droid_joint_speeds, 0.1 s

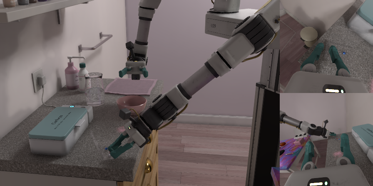R joints 12 78 -2 91 -71 -88 11, 515 -99 177, 51 86 0, 86 -51 0, 72. L joints 20 110 52 46 0 -16 114, 688 134 33, 80 -11 -58, -14 -99 0, 15. Torso joints 879. Camera 956 889 510, -40 -85 -35, -90 43 -3

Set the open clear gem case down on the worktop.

[0.00, 0.00, 0.00, 0.00, 0.00, 0.00, 0.00, 0.00, 0.25, -0.62, -0.30, 0.93, 0.61, -0.28, -0.17, 0.24, 0.001]
